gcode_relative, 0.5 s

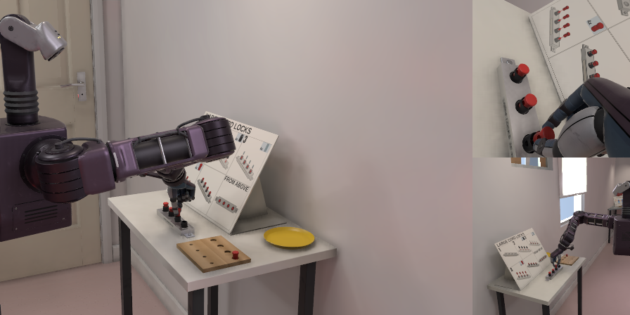R 484 92 49, 1 0 -100, 82 57 1, 3, tips 13 28 105, 13 50 106, 5 37 58, -8 34 52, -18 34 47. Base. Camera -300 -1129 583, 61 75 -25, 78 -63 2

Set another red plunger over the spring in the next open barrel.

G91 G1 X0.1 Y-0.1 Z-4.7 A0.0 B0.0 C0.0 S0.0
M100 (thumb) -0.2 -3.5 1.3
M100 (index) -0.5 3.3 1.4
M100 (ring) 0.1 0.8 -1.2
